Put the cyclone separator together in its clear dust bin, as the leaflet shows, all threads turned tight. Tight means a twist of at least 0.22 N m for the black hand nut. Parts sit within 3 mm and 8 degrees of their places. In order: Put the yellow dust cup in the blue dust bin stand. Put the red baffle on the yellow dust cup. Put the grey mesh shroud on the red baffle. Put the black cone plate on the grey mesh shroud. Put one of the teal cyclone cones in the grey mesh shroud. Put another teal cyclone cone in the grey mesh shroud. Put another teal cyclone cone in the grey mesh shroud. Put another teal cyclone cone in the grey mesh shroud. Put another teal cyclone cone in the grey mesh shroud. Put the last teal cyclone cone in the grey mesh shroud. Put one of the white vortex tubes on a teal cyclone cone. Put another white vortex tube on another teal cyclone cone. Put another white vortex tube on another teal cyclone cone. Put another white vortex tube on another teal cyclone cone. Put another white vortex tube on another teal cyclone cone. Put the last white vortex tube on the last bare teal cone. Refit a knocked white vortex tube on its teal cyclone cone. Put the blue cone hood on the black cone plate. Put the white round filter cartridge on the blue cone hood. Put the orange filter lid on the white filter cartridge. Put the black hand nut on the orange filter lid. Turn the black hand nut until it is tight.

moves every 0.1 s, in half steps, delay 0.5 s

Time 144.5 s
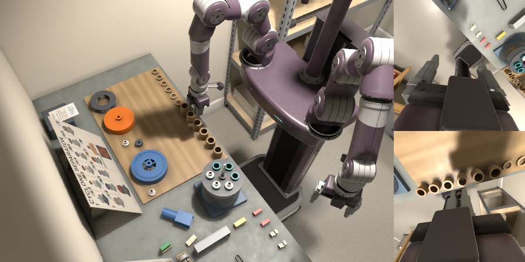C555 R507791476500600500452500588014e514664480 L604749356500600500410500544094e608640403

R552476410499462498500
R555474407499462498500
R556474405499464498500
R554474403499466498500
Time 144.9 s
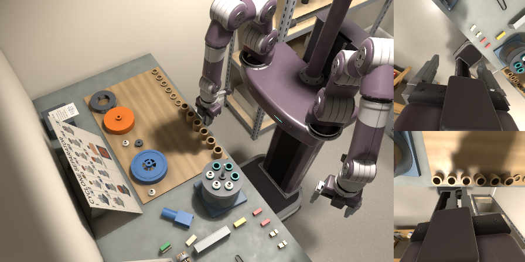C555 R516786460499600500429499570014e527661471 L604749356500600500410500544094e608640403

R550476402499470498500
R543480400499474498500
R528484394498480499500
R513490396498486499500
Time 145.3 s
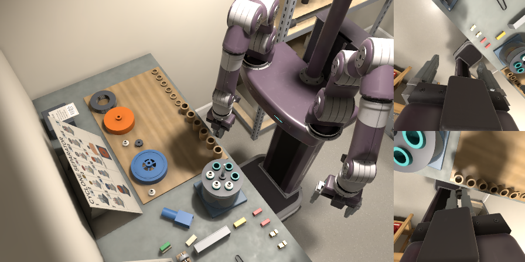C555 R526782442499600501412499548014e539658463 L604749356500600500410500544094e608640403

R501500416
R498508437496496499500
R497514462
R498518483
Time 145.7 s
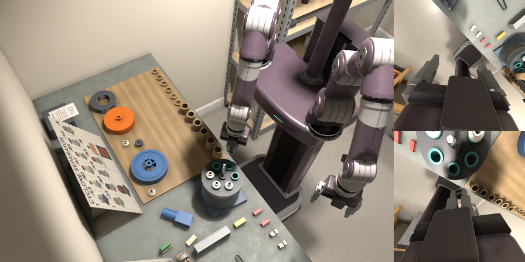C555 R537777421500600501404499527014e547659456 L604749356500600500410500544094e608640403

R499512496
hold
hold
hold
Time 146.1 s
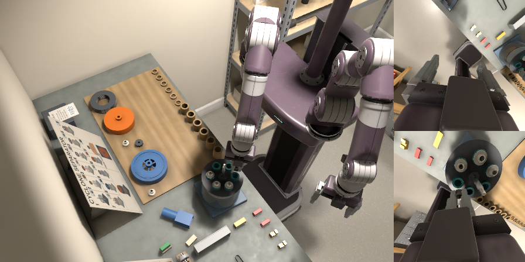C555 R538777403500600501402500521014e549666447 L604749356500600500410500544094e608640403

hold
hold
R499500504
R498500506
